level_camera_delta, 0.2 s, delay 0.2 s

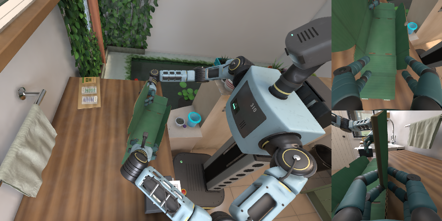R -1 669 598, -21 11 -97, -98 1 21, 0, tips 19 -6 129, 19 6 130, -19 7 130, -19 -5 130. L 24 660 320, 14 73 66, 98 -1 -20, 72, tips 19 45 131, 19 -43 131, -19 -43 131, -19 43 131. Base. Camera 743, 14 76 63, 98 -18 0

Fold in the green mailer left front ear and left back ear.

R500502500502500500501t500526483i500460464m500459461r500539465 L469525472522501497540t500520500i500477500m500478500r500523500 B500500500
